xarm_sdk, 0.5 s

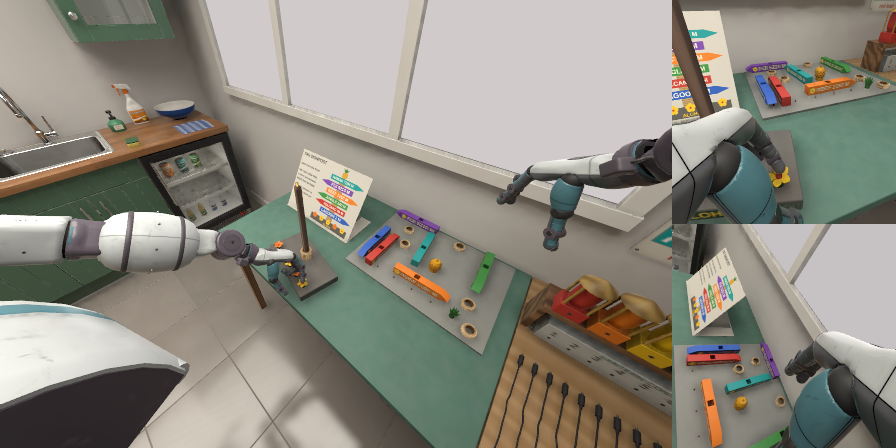R 622 -213 434, 0 -1 -100, 91 42 0, 119, tips 21 -14 152, 30 130 154, 6 130 155. L 469 324 81, -21 -45 -87, -91 42 1, 31, tips 21 -23 153, 22 -93 154, 9 -55 92. Base. Head 22 43. Camera 133 31 752, 68 27 -68, 37 -93 0
right.set_servo_cartesian([621.9, -213.0, 434.4, -179.8, 0.3, 115.0])
right.set_gripper_position(850)
right.move_thumb(21.3, -13.6, 151.9)
right.move_index(29.9, 129.6, 153.6)
right.move_middle(5.8, 130.3, 154.5)
left.set_servo_cartesian([469.1, 324.1, 80.6, 179.6, -29.7, -114.4])
left.set_gripper_position(219)
left.move_thumb(21.2, -22.9, 153.2)
left.move_index(22.0, -93.2, 154.4)
left.move_middle(8.5, -54.7, 92.3)
base.move(0.0, 0.0, 0.0)
head.move(22.0, 42.9)

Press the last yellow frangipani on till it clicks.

right.set_servo_cartesian([622.5, -213.1, 434.1, -179.8, 0.4, 115.0])
right.move_thumb(21.2, -13.5, 151.9)
right.move_index(30.0, 129.5, 153.6)
right.move_middle(5.7, 130.2, 154.5)
left.set_servo_cartesian([467.4, 324.9, 60.0, 179.6, -29.9, -114.5])
left.set_gripper_position(220)
left.move_thumb(21.0, -23.1, 153.2)
left.move_index(20.9, -93.6, 154.7)
left.move_middle(8.5, -54.8, 92.6)
base.move(0.1, 0.1, 0.0)
